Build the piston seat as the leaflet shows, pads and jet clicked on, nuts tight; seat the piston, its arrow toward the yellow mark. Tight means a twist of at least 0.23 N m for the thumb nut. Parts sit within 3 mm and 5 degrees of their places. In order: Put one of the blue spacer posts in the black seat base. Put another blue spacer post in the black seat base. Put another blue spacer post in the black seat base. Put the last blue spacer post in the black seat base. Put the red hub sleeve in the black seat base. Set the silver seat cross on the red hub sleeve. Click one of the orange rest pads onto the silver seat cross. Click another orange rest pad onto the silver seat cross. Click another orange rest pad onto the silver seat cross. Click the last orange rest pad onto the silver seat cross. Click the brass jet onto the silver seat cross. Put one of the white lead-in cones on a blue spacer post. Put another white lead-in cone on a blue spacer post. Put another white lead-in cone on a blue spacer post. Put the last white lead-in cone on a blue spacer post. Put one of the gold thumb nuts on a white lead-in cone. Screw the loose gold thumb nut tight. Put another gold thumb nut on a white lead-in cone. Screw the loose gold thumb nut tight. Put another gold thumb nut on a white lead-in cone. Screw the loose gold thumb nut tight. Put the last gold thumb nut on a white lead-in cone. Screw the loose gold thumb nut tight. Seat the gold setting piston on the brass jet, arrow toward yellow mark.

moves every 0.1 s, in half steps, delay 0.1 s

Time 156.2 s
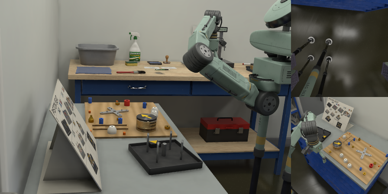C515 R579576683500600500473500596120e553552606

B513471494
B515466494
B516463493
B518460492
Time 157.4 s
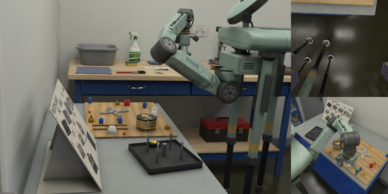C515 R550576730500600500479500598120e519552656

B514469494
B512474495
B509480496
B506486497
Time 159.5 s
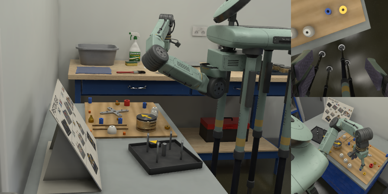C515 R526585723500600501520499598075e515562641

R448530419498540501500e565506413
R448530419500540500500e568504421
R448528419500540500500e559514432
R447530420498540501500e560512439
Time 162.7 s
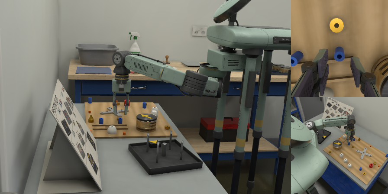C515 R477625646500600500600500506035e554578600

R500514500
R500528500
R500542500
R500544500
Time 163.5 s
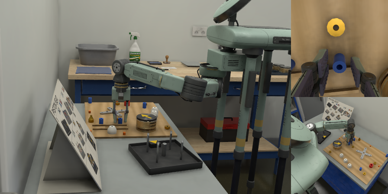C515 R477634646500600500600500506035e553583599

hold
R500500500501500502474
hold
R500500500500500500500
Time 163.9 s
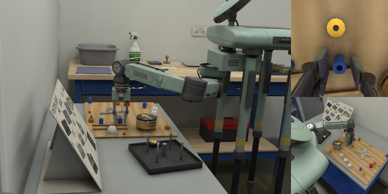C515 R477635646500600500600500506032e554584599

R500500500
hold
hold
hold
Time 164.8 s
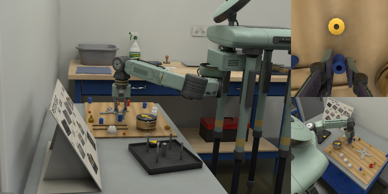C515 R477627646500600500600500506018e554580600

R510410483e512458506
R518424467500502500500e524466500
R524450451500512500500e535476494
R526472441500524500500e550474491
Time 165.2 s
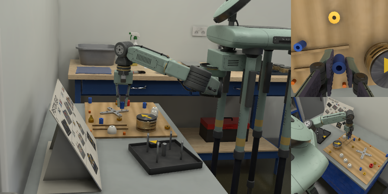C515 R480611640499600500600501503018e559572600

R538486426499530498500e564484486
R546490410499532498500e570502481
R550494402500532500500e574502483
R549494400500532500500e575490490
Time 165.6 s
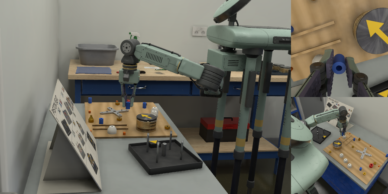C515 R489609623500600500598500481018e573571597

R550492399500532500500e570498491
R550492399500532500500e561506493
R547494401499532498500e560490501
R550492399497532500500e557488503
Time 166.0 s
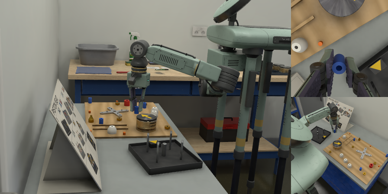C515 R498608605499600501592501462018e583571595

R550492399497532500500e547502500
R550492399500532500500e542508499
R550494399500532500500e539488506
R549492400498532501500e535488507
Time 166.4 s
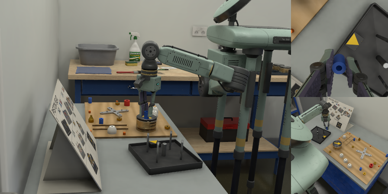C515 R510606582500600501580501439018e596570596

R549490400497532500500e522498504
R548494403499532498500e516508501
R546494407499530498500e507506500
R544494411498528501500e503506498
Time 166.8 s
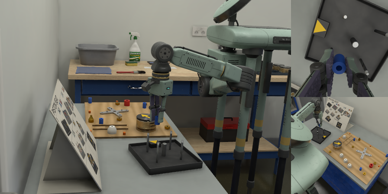C515 R520605562500600501564501423018e599571597

R532494435498522501500e498508497
R521498455497516500500e491524491
R509500479e491524491
R501500492
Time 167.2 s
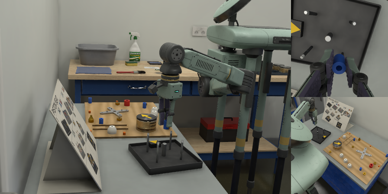C515 R525604551500600500555500416018e598573596

hold
R500500500500500500500
R500500500
B503496500
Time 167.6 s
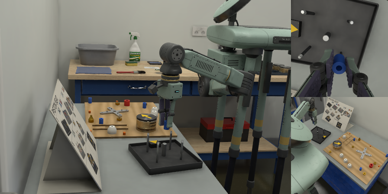C515 R526604551500600500555500416018e598574595

B507488500
B513478500
B518470499
B521464499
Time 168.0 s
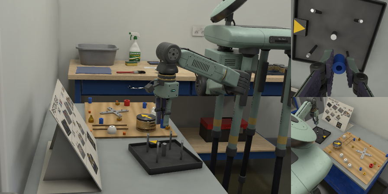C515 R520604558500600500555500416018e592574602

B523461500
B523462500
B522464500
B518469499
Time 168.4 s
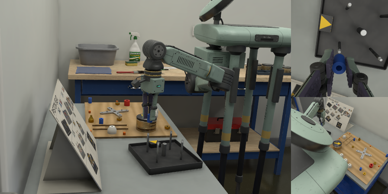C515 R507604571500600500555500416018e580574615

B514476500
B509485500
B504494500
hold
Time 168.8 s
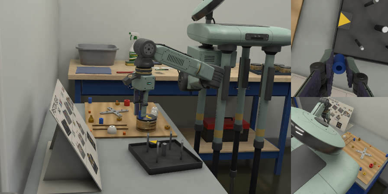C515 R502604578500600500554500416018e574574622

hold
hold
hold
B500501500
B497505500
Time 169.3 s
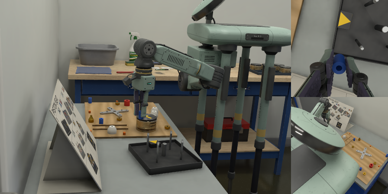C515 R502604577500600500555500416018e574574621

B492513500
B486523500
B481531500
B478536500
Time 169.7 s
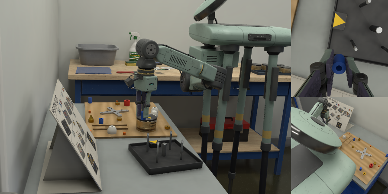C515 R507604572500600500554500416018e581574614

B477538500
B478538500
B479536500
B483530500
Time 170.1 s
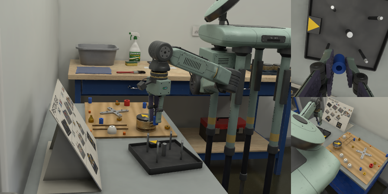C515 R519604559500600500554500416018e592574601

B487522500
B493512500
hold
hold
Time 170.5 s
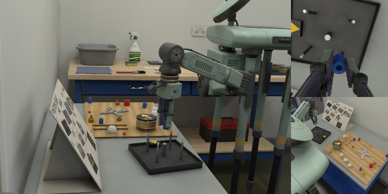C515 R525604551500600500555500416018e597574595

hold
hold
hold
hold
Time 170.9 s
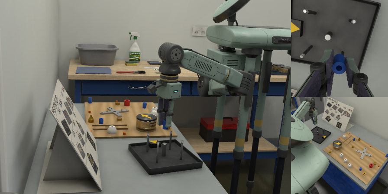C515 R525604552500600500554500416018e597574596

hold
B501502500
B504507500
B509516500
B514525500
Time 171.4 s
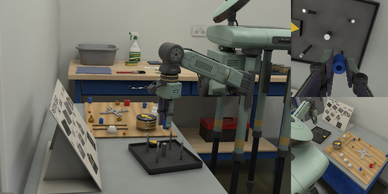C515 R524603550500600500554500416018e596574593

B519532500
B521536499
B522538499
B521538499
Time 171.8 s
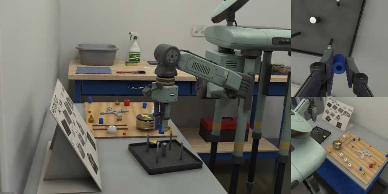C515 R520604538500600500554500416018e592574582

B520535500
B516528500
B512520500
B506511500
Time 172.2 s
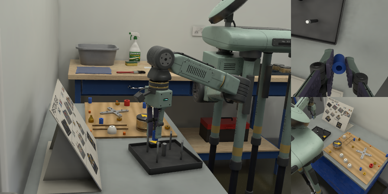C515 R514604521500600500554500416018e586574564

hold
hold
hold
hold
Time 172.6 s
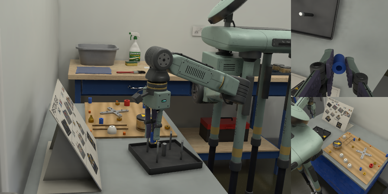C515 R513604519500600500554500416018e586574563

hold
hold
hold
B499498500
B495492500
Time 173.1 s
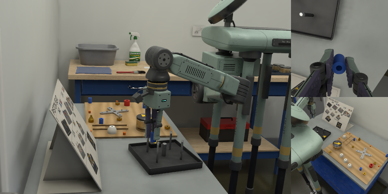C515 R513604519500600500554500416018e586574563

B490482500
B485474500
B480466501
B477462501
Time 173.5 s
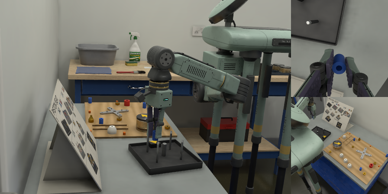C515 R515604526500600500554500416018e588574570

B477461501
B479463500
B481468500
B484473500
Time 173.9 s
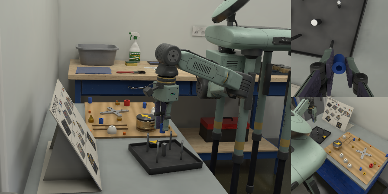C515 R522603543500600500555500416018e594574587

B489481501
B494490500
hold
hold
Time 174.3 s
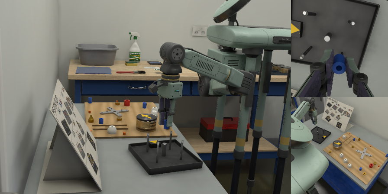C515 R525603552500600500555500416018e598574596

hold
hold
hold
hold
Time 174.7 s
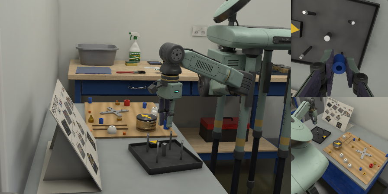C515 R525604552500600500555500416018e598574596

B501501500
B504506500
B509515500
B514524500
B519531500
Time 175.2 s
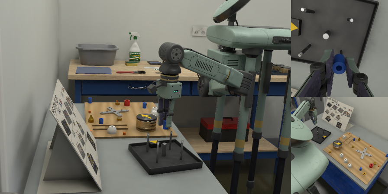C515 R524603548500600500555500416018e596574590

B522536500
B524539499
B523537499
B521534500
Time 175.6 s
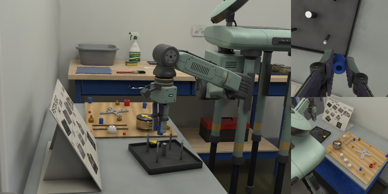C515 R517604532500600500554500416018e589574573

B516527500
B511519500
B506509500
hold
